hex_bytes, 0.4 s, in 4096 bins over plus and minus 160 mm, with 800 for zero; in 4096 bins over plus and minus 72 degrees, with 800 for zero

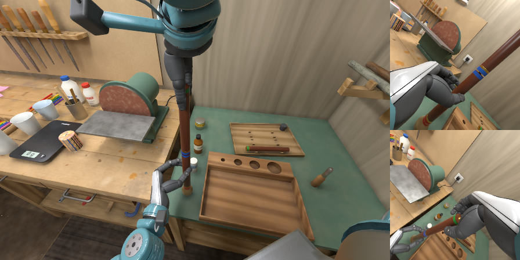R -25 168 272, -1 100 0, 0 0 100, 35, tips 15 22 125, 22 71 126, 4 72 126. L -34 416 269, 74 8 67, 67 0 -74, 19, tips 16 -27 124, 23 -61 126, 5 -62 125. Base. Head -22 44. Camera 599, 0 69 72, 100 0 0

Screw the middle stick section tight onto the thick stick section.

8067F28008007FE296A52800800800800800800800800800800800800800800800F4B800800800800800800800800800800800800800800
